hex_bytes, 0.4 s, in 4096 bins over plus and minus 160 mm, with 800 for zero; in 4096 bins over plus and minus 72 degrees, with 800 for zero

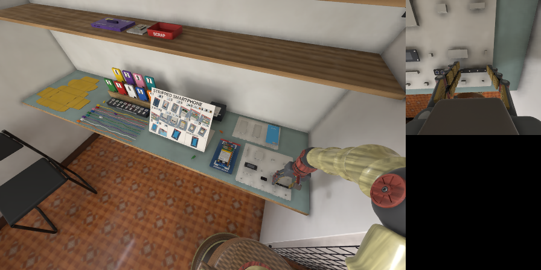R 422 782 281, 0 100 1, 92 0 -39, 71. Camera 1614, 0 79 61, 100 0 0

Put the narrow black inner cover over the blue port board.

8067FB7DD8008008007C5
